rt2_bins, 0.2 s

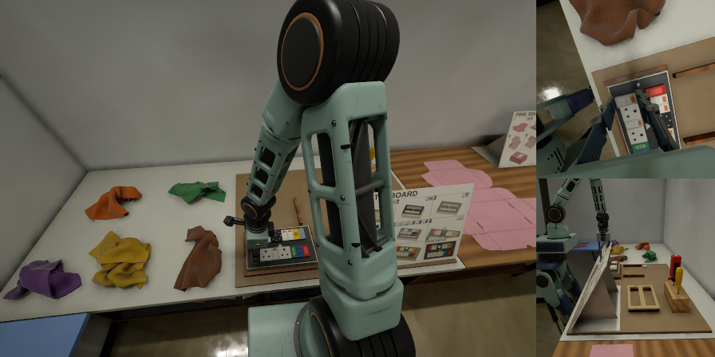R 297 152 104, 0 8 -100, 100 2 0, 43. Base. Camera 0 129 780, 69 -5 -73, -8 -100 0

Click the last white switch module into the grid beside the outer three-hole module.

0 128 127 124 128 128 128 191 128 128 128
